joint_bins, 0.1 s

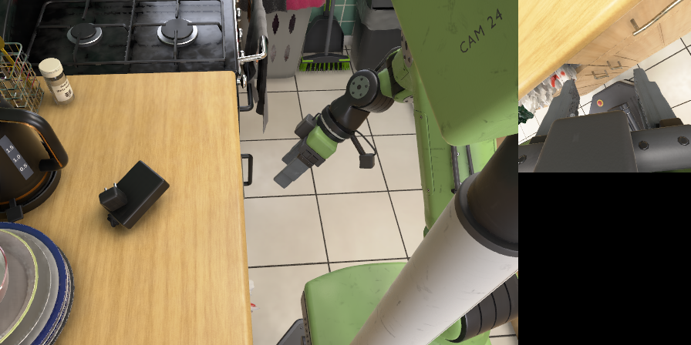R joints -16 36 -22 122 -53 22 -44, 334 189 209, -10 58 -81, 88 -33 -35, 64. Torso joints 202. Camera -172 302 906, 58 -7 -81, -8 -100 3

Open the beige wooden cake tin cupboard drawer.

138 141 133 123 121 123 151 161 128
